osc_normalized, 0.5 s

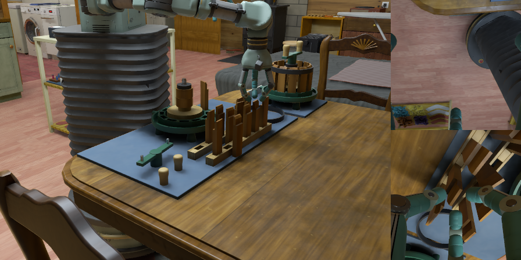R 617 -342 851, 1 -1 -100, -92 39 -1, 28, tips 0 -22 147, 19 11 147, -19 11 146. L 413 198 1044, 0 0 -100, 0 -100 0, 142, tips 0 82 147, 71 -41 147, -71 -41 147. Base. Camera 664 -1477 1186, -19 91 -37, 98 20 -1

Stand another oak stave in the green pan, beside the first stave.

[-0.001, -0.004, -0.057, -0.001, 0.003, 0.012, 0.61, 0.000, 0.000, 0.000, 0.000, 0.000, 0.000, 0.000, 0.000, 0.000, 0.000, 0.000, 0.000, 0.000, 0.000, 0.000, -1.00, 0.000, 0.000, 0.000, 0.000, 0.000, 0.000, 0.000, 0.000, 0.000, 0.000, 0.000, 0.000]
